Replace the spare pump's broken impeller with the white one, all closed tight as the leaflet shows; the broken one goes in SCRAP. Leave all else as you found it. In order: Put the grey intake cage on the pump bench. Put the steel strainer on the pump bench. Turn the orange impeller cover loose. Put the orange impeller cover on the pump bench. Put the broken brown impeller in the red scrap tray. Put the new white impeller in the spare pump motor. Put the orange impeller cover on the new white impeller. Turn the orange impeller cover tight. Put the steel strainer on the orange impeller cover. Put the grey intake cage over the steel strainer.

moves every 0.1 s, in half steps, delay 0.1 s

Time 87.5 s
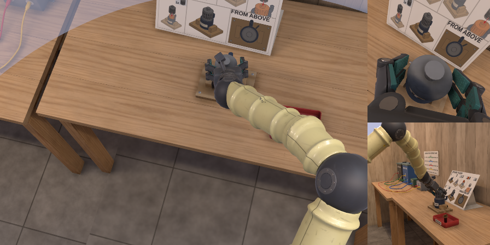C568 R511846437498569572600500503091e564736312

R499498497
R499484486
R500468474500500500522
R501450461e503460457
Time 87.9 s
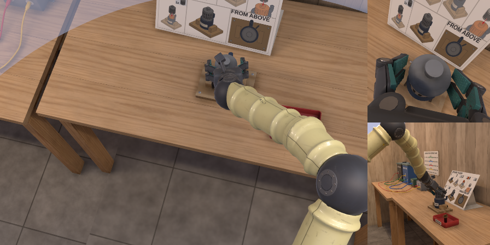C568 R510844435498569572600500503091e564735311

R501438452e504450444
R501432444e501444437
R499428443e498442431
R499430443e498446431
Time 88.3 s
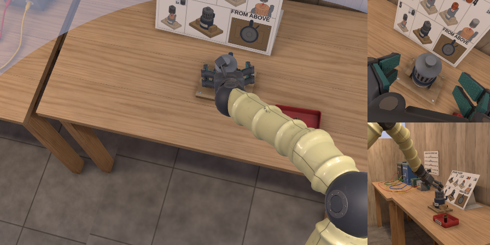C568 R511830424498569573600500503112e565724300

R501436449e497452435
R501450463e500466451
R500468477
R500486488
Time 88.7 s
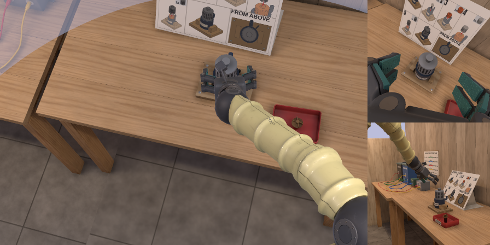C568 R511818414498569573600500503112e565715286

hold
hold
hold
hold
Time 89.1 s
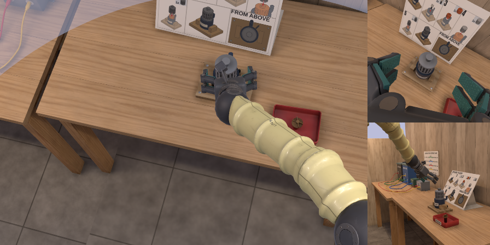C568 R511817413498569572600500503112e565713284

hold
hold
hold
hold
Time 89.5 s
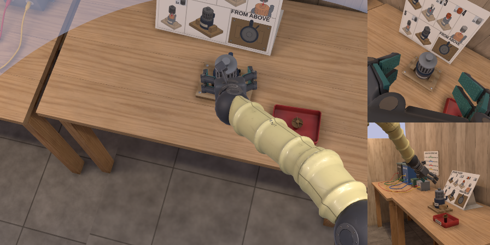C568 R511817413498569572600500502112e565713284

hold
hold
hold
hold
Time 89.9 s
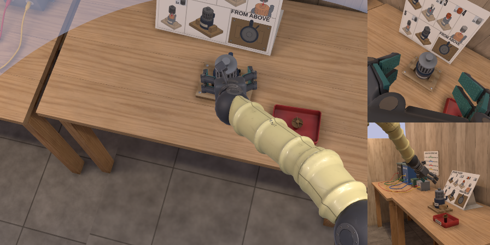C568 R511817413498569572600500502112e565713284

done
